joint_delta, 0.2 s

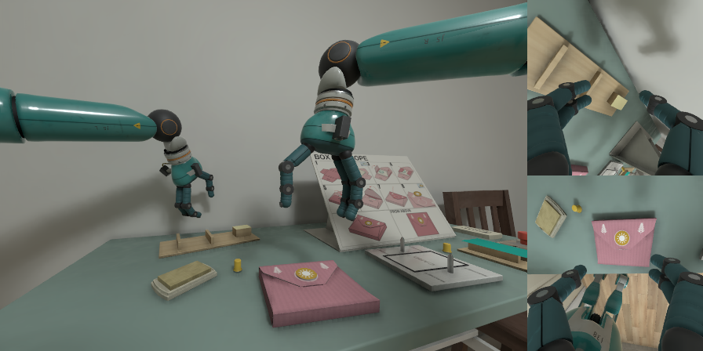R joints 114 49 -68 93 -76 88 -39, 498 -23 146, -7 19 -98, 33 -92 -20, 90, tips 0 -50 146, 12 57 146, -12 57 147. L joints 89 69 -52 87 -109 66 27, 696 273 110, 55 -12 -83, 80 -19 56, 67, tips 0 43 142, 12 -41 143, -12 -41 143. Torso joints 394. Base. Head 9 0. Camera 186 14 192, 99 15 0, 15 -99 0

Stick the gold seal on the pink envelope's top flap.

done
